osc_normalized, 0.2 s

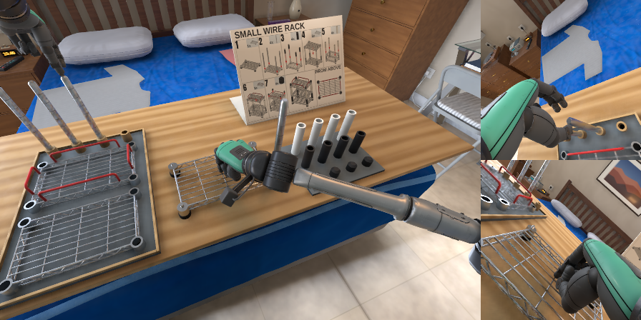R 523 99 233, 28 28 -92, 64 66 40, 0, tips 21 44 80, 17 51 125, 6 44 74, -10 40 66, -22 38 60. L 631 502 454, -1 0 -100, -76 -65 1, 30, tips 15 -24 124, 24 -69 126, 6 -69 125, -9 -40 66, -22 -39 60. Base. Head 6 39. Camera 140 8 687, 68 8 -73, 10 -100 -1

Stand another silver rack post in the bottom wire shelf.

[0.000, 0.000, 0.000, 0.000, 0.000, 0.000, 1.00, 0.000, 0.000, 0.000, 0.000, 0.000, 0.000, 0.000, 0.000, 0.000, 0.000, 0.000, 0.000, 0.000, 0.000, 0.000, 0.006, 0.000, -0.003, 0.000, 0.000, 0.000, 0.37, 0.000, 0.000, 0.000, 0.000, 0.000, 0.000, 0.000, 0.000, 0.000, 0.000, 0.000, 0.000, 0.000, 0.000, 0.000, 0.000, 0.000, 0.000, 0.000, 0.000]
